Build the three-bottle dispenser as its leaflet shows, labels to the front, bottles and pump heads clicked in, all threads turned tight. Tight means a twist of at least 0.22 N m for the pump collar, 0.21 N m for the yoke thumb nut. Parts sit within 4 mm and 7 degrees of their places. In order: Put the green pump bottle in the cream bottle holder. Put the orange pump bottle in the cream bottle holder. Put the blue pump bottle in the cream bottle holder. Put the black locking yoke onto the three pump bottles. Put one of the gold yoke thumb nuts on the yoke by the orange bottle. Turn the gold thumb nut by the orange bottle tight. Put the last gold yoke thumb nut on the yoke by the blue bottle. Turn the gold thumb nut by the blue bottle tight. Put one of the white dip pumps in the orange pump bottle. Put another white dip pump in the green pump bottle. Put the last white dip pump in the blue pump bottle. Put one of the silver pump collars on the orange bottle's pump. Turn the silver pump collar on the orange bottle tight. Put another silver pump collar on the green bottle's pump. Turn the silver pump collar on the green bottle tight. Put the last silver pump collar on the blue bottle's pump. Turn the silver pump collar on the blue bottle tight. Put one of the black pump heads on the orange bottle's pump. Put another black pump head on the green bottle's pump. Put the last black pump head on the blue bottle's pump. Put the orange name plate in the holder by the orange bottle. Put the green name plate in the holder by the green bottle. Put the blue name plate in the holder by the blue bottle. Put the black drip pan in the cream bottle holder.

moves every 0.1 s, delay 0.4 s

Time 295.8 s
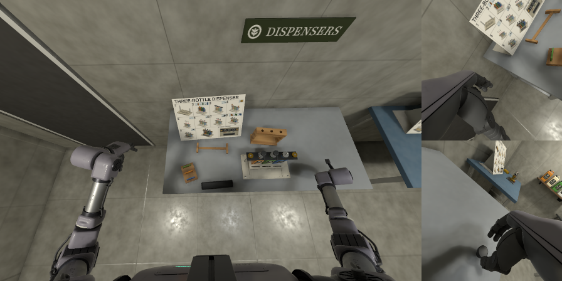C569 R677715277500600500599500513042t515519624i523576626m505575625r489540566l473538559e613634208 L400670291478595477476472407096t515512623i526395624m505394625r484394622l460398603e398638202

R499516500t500503500i500497500m500498500
R500510500t500506500i499494500m500495500
Rt500509500i499491500m500491500
Rt500511500i499490500m500490500
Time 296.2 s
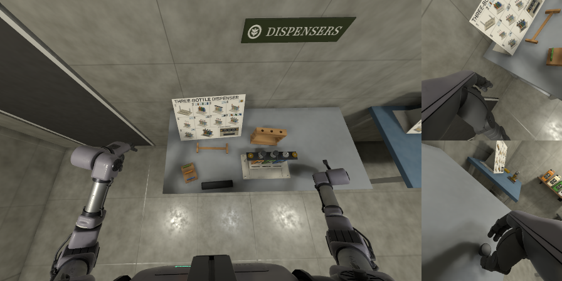C569 R677719277500600500599500513042t515519624i523576626m505575625r489540566l473538559e611636211 L400670291478595477476472407096t515512623i526395624m505394625r484394622l460398603e398638202

Rt500509500
Rt500501500i499494500m500495500
Rt501516495i499491497m500492497r500500499l500500499
Rt503533485i499483493m500485492r500500497l500500497
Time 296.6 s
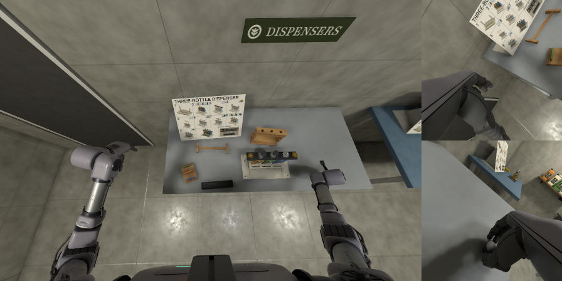C569 R677723277500600500599500513028t515526624i522568626m505569626r489540566l473538559e609637215 L400670291478595477476472407096t515512623i526395624m505394625r484394622l460398603e398638202

R500498500t505541479i498480491m500482490
R499488500t505538482m500482491r500500497
R495477502t506540480i498478491m500480490r500500497l500500498
R480471507499497500500i498477491m500479490l500500498
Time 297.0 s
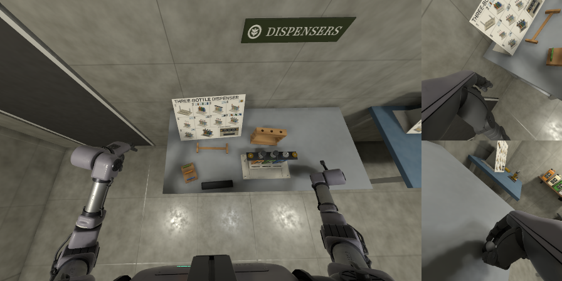C569 R677723277500600500599500513021t515528625i522564626m505564626r489540566l473538559e609637214 L400670291478595477476472407096t515512623i526395624m505394625r484394622l460398603e398638202

R465468513499494500500t506538481i498478492m500481491r500500497l500500498
R455468516500492501500t505536483i498480492m500482491l500501498
R455469517500492501500t505534484i498481493m500483492r500501497l500501498
R454469517500492500500t505532486l500501498
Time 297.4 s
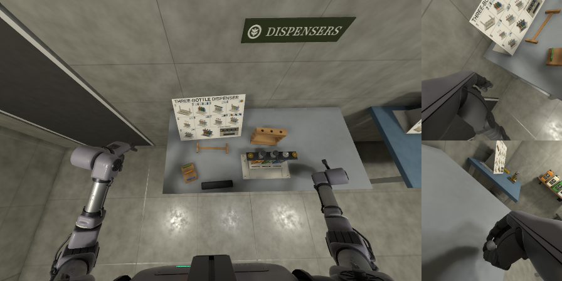C569 R675716277500600500599500513019t515531624i522564625m505565625r489540561l473538556e611636210 L400670291478595477476472407096t515512623i526395624m505394625r484394622l460398603e398638202

R454470517500492500500t505531486i499482493m500484493r500501498l500501498
R454471517500492501500t504531487r500501498
R454470518500492501500t504530487m500485493l500501499
R453469518500492501500i499483494r500501499l500501499
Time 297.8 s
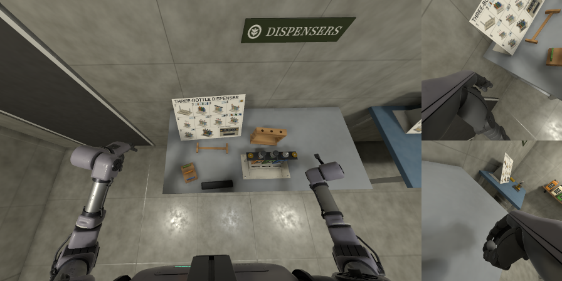C569 R659704283500600500597500523019t515531624i522564625m505565625r489540559l473539553e613634201 L400670291478595477476472407096t515512623i526395624m505394625r484394622l460398603e398638202

R453469518499491501500
R455470517499491500500t504531487r500501500
R455470517500492500500
R455473517500493501500
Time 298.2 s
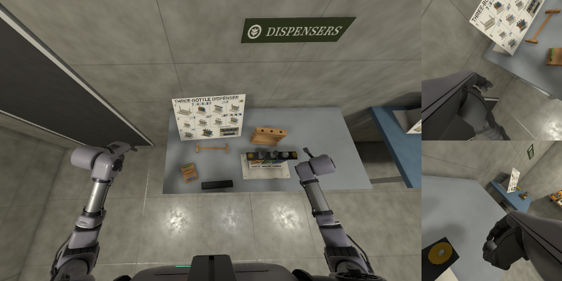C569 R637689291501600500594499535019t515530624i522564625m505565625r488542556l472540551e608638199 L400670291478595477476472407096t515512623i526395624m505394625r484394622l460398603e398638202

R458479516500493501500
R471493511500495500500
R487507505
R497509501500499500500
